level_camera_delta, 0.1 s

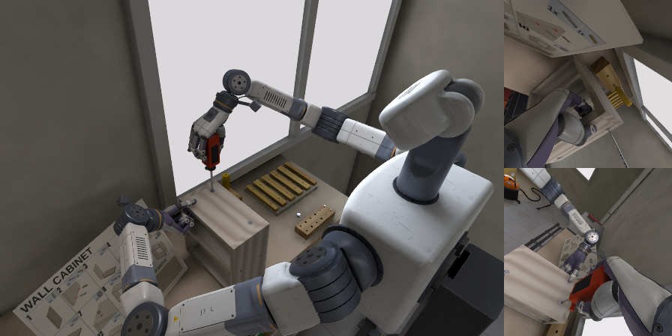R -102 619 805, -4 100 -4, -73 -6 -68, 36, tips 15 18 124, 21 69 125, 4 70 125, -13 64 122, -28 88 110. L -156 781 750, 72 -6 69, -4 -100 -4, 10, tips 15 -33 124, 23 -58 125, 6 -58 125, -10 -43 56, -22 -42 51. Base. Camera 1031, 2 64 77, 100 -4 0

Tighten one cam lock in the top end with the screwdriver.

R498502502500500500485t501534490i499478492m500486495r501496499l500501500 L499510499498500500490t504461480i498509497m499510495r500501501l500500500 B500500500
